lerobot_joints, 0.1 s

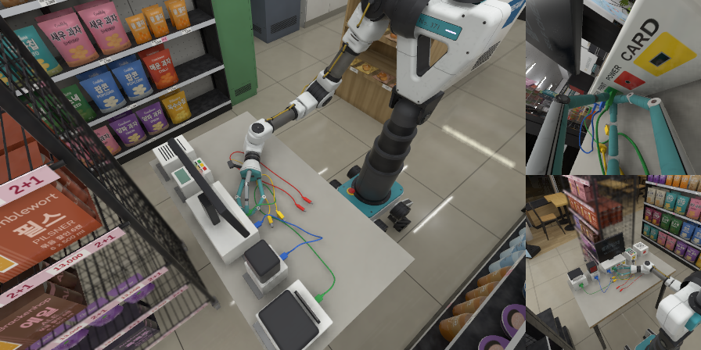R joints 14 19 -11 89 97 -44 106, 678 -59 40, 61 79 -8, -7 -4 -100, 4, tips 0 -14 197, 3 3 197, -6 4 197. Torso joints 339. Base. Camera 831 341 801, -30 -52 -80, -82 56 -6
{"j1.pos": 14.2, "j2.pos": 18.9, "j3.pos": -10.6, "j4.pos": 88.8, "j5.pos": 96.9, "j6.pos": -44.0, "j7.pos": 106.0, "grip.pos": 2, "thumb_x.pos": 0.0, "thumb_y.pos": -13.7, "thumb_z.pos": 196.9, "index_x.pos": 2.5, "index_y.pos": 3.3, "index_z.pos": 196.5, "middle_x.pos": -5.6, "middle_y.pos": 3.5, "middle_z.pos": 196.8, "t1.pos": 339.0, "forward.pos": 0.0, "left.pos": 0.0, "turn_left.pos": 0.0}

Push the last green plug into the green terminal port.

{"j1.pos": 13.2, "j2.pos": 19.3, "j3.pos": -10.7, "j4.pos": 90.2, "j5.pos": 96.2, "j6.pos": -43.2, "j7.pos": 107.2, "grip.pos": 2, "thumb_x.pos": 0.0, "thumb_y.pos": -14.8, "thumb_z.pos": 196.9, "index_x.pos": 3.1, "index_y.pos": 3.0, "index_z.pos": 196.0, "middle_x.pos": -5.6, "middle_y.pos": 3.5, "middle_z.pos": 195.8, "t1.pos": 338.9, "forward.pos": 0.0, "left.pos": 0.0, "turn_left.pos": 0.0}
